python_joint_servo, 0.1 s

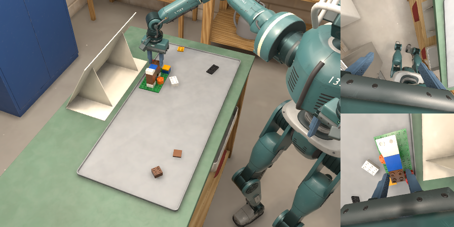R joints 29 102 -59 81 -73 63 -58, 278 -652 96, 0 0 -100, 58 -81 0, 40. L joints -19 133 56 121 -41 91 -120, 296 193 404, 0 0 -100, 0 -100 0, 110. Torso joints 451. Base. Camera 908 391 1089, -38 -56 -74, -83 56 0
right.servo_j([0.506, 1.786, -1.037, 1.417, -1.270, 1.100, -1.005])
right.gripper.move(0.040)
left.servo_j([-0.331, 2.320, 0.985, 2.111, -0.713, 1.580, -2.099])
left.gripper.move(0.110)
torso.move(0.451)
base.move(0.000, 0.000, 0.000)

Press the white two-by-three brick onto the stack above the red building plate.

right.servo_j([0.513, 1.813, -1.023, 1.437, -1.262, 1.122, -1.002])
left.servo_j([-0.330, 2.318, 0.984, 2.113, -0.714, 1.579, -2.099])
